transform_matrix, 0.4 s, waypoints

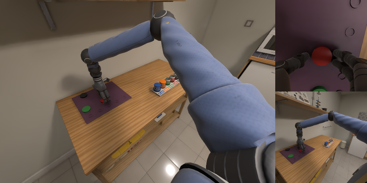R 815 -41 32, -2 -1 -100, -95 -30 2, 65, tips 0 -44 176, 15 43 178, -15 43 178. Base. Head -24 40. Camera 136 -39 627, 70 -31 -64, -41 -91 0
matrix: 0.301 -0.954 -0.021 0.815 -0.954 -0.300 -0.012 -0.041 0.005 0.023 -1.000 0.032; gripper: 0.065; thumb: 0.000 -0.044 0.176; index: 0.015 0.043 0.178; middle: -0.015 0.043 0.178
base: 0.000 0.000 0.000
head: -0.422 0.695

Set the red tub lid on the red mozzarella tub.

matrix: 0.300 -0.954 -0.020 0.815 -0.954 -0.300 -0.012 -0.040 0.005 0.022 -1.000 0.028; thumb: 0.000 -0.045 0.176
